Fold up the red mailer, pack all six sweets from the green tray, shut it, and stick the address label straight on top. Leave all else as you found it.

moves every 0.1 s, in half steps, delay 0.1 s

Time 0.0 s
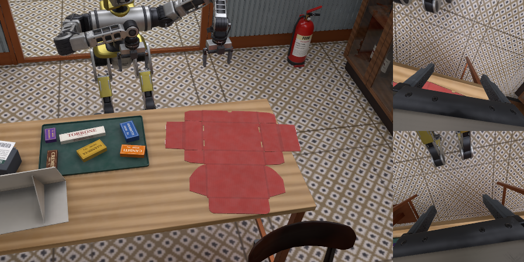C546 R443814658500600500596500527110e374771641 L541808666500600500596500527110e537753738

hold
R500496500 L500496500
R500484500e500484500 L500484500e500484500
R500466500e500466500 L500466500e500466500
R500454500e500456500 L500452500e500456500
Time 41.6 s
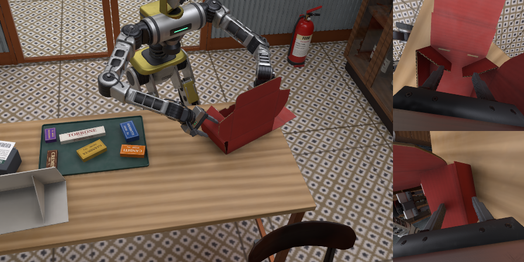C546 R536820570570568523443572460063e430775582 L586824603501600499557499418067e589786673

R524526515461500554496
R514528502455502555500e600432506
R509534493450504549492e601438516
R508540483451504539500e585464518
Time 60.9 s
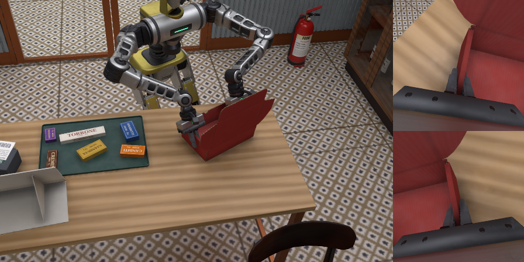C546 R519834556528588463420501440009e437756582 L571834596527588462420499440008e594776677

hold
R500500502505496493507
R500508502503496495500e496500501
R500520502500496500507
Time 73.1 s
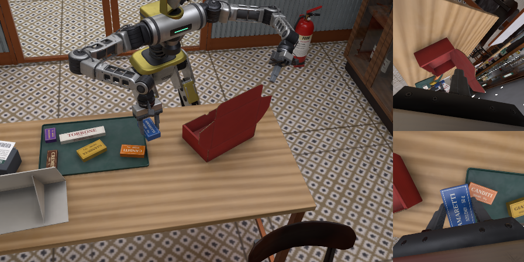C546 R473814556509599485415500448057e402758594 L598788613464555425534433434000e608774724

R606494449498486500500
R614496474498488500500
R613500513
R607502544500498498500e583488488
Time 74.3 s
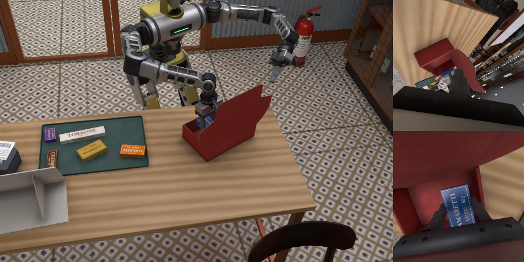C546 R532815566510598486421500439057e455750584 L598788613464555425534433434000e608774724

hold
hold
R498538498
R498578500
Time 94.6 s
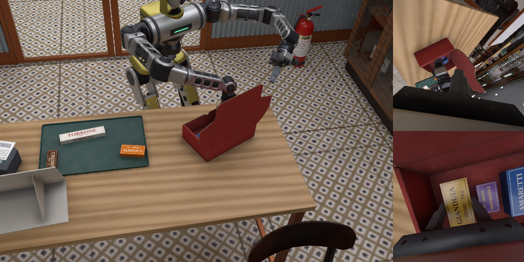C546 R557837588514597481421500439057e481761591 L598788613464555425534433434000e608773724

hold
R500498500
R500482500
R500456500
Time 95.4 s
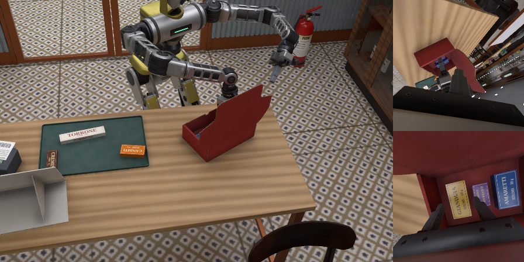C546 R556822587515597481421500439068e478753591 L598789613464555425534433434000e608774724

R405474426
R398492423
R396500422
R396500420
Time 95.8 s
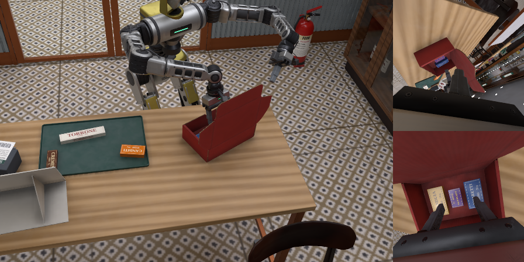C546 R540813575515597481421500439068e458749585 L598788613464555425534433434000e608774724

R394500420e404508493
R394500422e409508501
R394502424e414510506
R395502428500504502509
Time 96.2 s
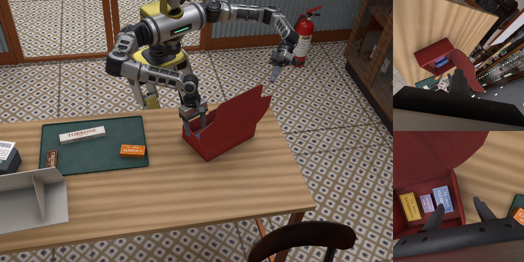C546 R514813556515597481421500439068e436751583 L598788613464555425534433434000e608774724

R408502448502524502500
R425504472506546501500
R440504488508564501500
R445504498508574501500
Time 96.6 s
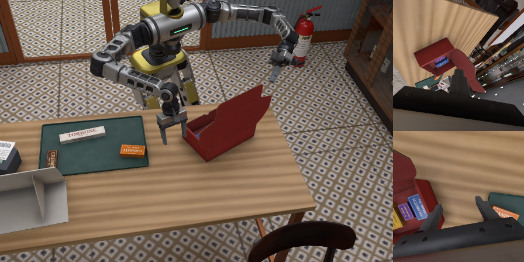C546 R494814545512597481412501453077e422753585 L598788613464555425534433434000e608774724

R446506503508576503500
R447506507510576503500
R447506507510576501500e483496506
R448506507508578501500
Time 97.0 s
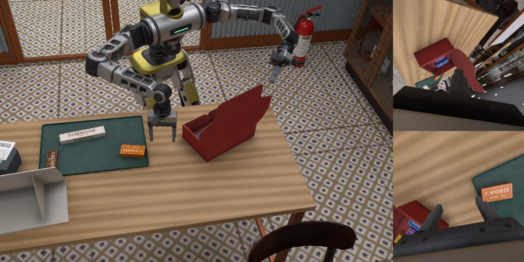C546 R484815545502599483400502501077e418754587 L598788613464555425534433434000e608774724

R447504507505578503500
R447506507501576506500
R447506507497576508500
R447504507495576509500
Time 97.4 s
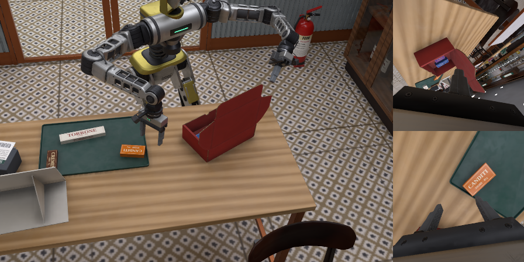C546 R471816547491599490421499562077e413754589 L598788613464555425534433434000e608773724

R447504507495578509500
R447504507495578509500e485498508
R447506507495576509500
R452504507495570509500
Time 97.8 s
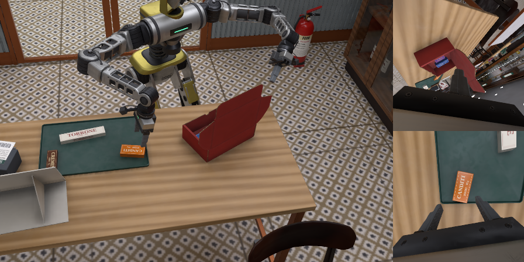C546 R459817549480598495469498595077e409755590 L598788613464555425534433434000e608773724

R470504504497544505500
R490502503498516502500
hold
R500500500
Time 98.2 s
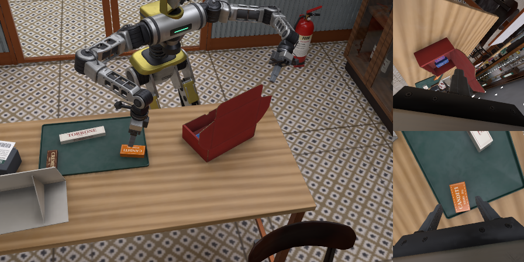C546 R452818550476597500502500600077e407756591 L598788613464555425534433434000e608773724

hold
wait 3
R500502498
hold
R500500500
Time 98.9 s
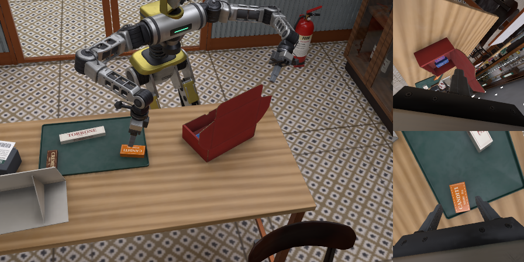C546 R452818550476597500502500600077e407756591 L598788613464555425534433434000e608773724

hold
R498516500500500500495
R496548503
R496570503500500500496
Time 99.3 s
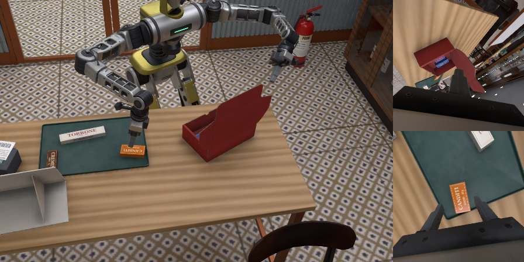C546 R452821550476597500502501600072e407756591 L598788613464555425534433434000e608773724

R498576502
R498564500
R500546500
R500526500500500500495
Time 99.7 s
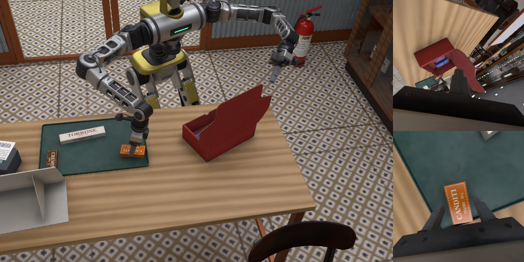C546 R451834551475597500502500600068e408760590 L598788613464555425534433434000e608773724

R500510500
R500502500500500500495
hold
R500500500500500500495
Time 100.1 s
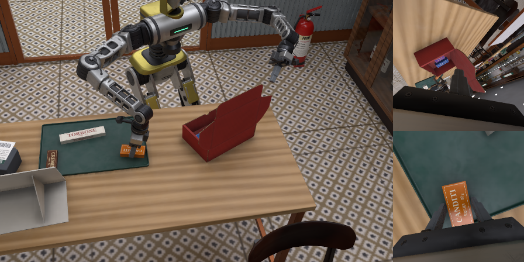C546 R451838550475597500502500600058e409761590 L598788613464555425534433434000e608773724

hold
R500500500500500498495
hold
R500500500500500500500
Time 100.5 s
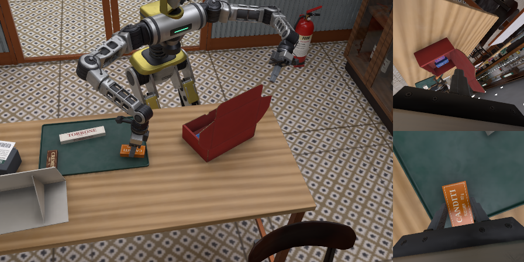C546 R451838550476597500502500600052e409761590 L598788613464555425534433434000e608773724

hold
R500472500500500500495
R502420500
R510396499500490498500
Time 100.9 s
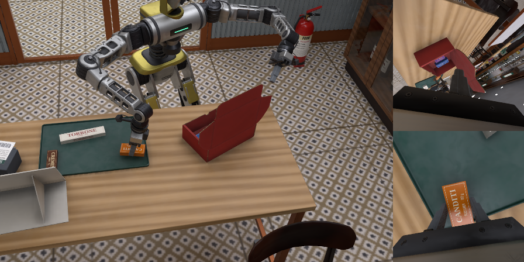C546 R451833550476597500502500600051e408761590 L598788613464555425534433434000e608773724

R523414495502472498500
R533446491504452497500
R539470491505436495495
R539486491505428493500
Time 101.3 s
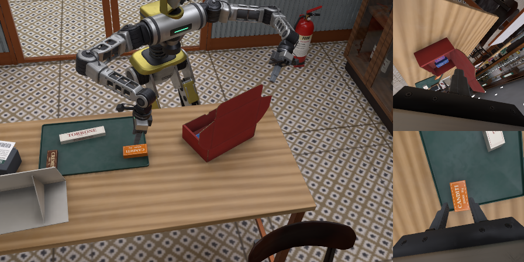C546 R457817549479598496476499597041e408757591 L598788613464555425534433434000e608773724

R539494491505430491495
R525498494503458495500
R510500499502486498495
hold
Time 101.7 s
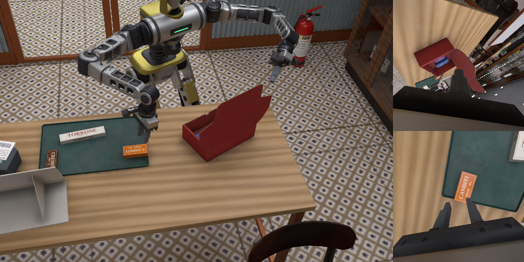C546 R463816548485599492441498580036e410756590 L598788613464555425534433434000e608773724

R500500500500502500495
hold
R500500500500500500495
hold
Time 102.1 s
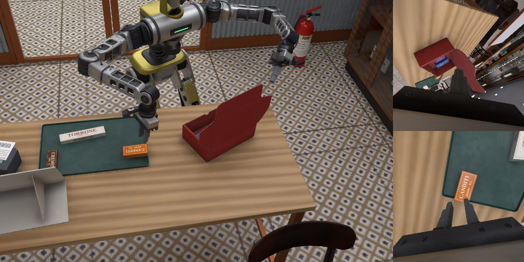C546 R464816548486599492440498580021e410756590 L598788613464555425534433434000e608773724

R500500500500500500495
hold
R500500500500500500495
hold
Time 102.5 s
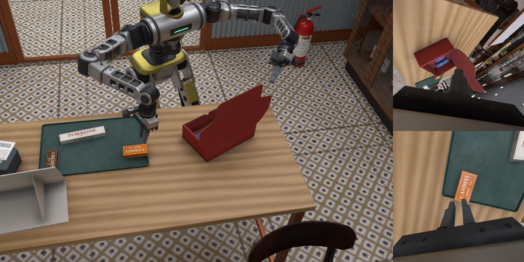C546 R463816548486599492440498580011e410756590 L598788613464555425534433434000e608773724

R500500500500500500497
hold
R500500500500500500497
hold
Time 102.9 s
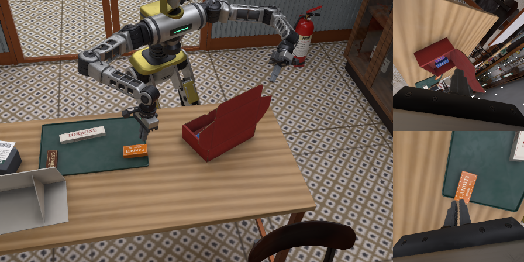C546 R463816548486599492440498580000e410756590 L598788613464555425534433434000e608773724

R500500500500500500540
R492506501500512500540
R482516504498528502540
R477520505496536503535
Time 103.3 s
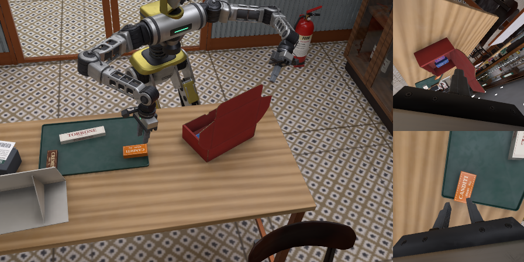C546 R462817548485599493445498584046e410756590 L598788613464555425534433434000e608773724

R477520505496538503500
R477520505498538502500
R480522505498536502500
R482528502498530500500
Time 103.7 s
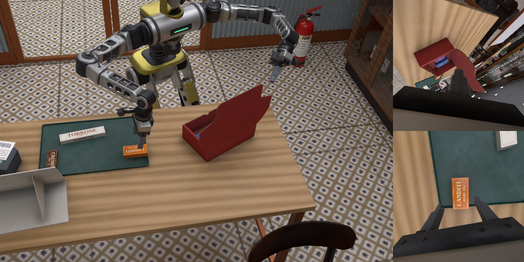C546 R457821549481598495471499596072e408758591 L598788613464555425534433434000e608773724

R484538502498522500500
R488548502500512500500
R496556501
R500552500
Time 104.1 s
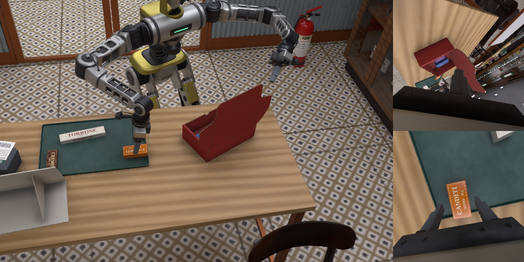C546 R454830549481598497485500599072e407761591 L598788613464555425534433434000e608773724

R500540500500500500493
R500522500
R500508500498500500493
hold
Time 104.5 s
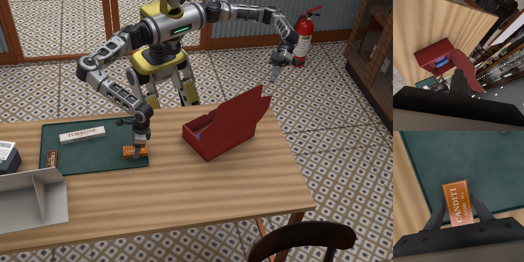C546 R455837549481598497485500599057e408763590 L598788613464555425534433434000e608773724

R500500500500500500493
hold
R500498500500498500493
hold
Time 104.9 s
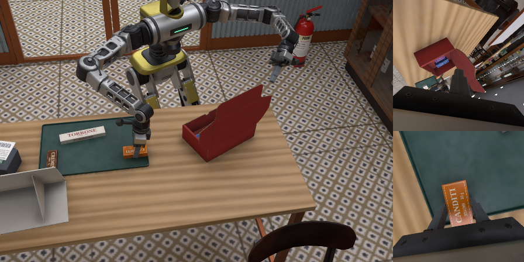C546 R455838549480598497485500599052e408763590 L598788613464555425534433434000e608773724

R500496500500500500500
R502456500500500502500e500478502
R506404499499500506500e504464501
R518398498499482506500
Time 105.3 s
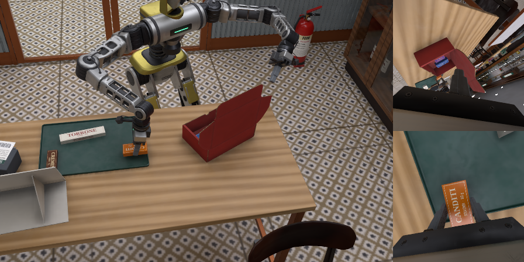C546 R455831549479598497484500599051e408762590 L598788613464555425534433434000e608773724

R529428494499460506500
R535458489499442504500
R539476489500430502500
R543486488500424500500
